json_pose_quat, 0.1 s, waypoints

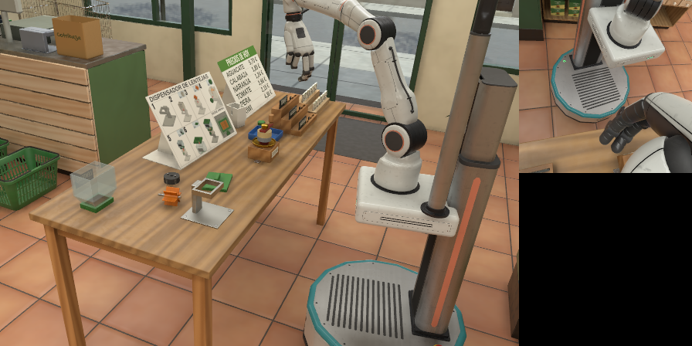R 487 -364 336, 20 -40 -89, -57 69 -44, 96, tips 21 8 177, 33 125 178, 9 125 178, -14 57 94, -30 56 85. Base. Camera 249 1525 851, 17 -86 -47, -98 -22 4
{"arm": {"position": [0.487, -0.364, 0.336], "rotation": [0.027, -0.317, 0.920, -0.230], "gripper": 0.096, "thumb": [0.021, 0.008, 0.177], "index": [0.033, 0.125, 0.178], "middle": [0.009, 0.125, 0.178], "ring": [-0.014, 0.057, 0.094], "little": [-0.030, 0.056, 0.085]}, "base": [0.000, 0.000, 0.000]}

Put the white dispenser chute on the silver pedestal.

{"arm": {"position": [0.512, -0.380, 0.344], "rotation": [0.125, -0.270, 0.933, -0.200], "thumb": [0.022, 0.008, 0.177]}}
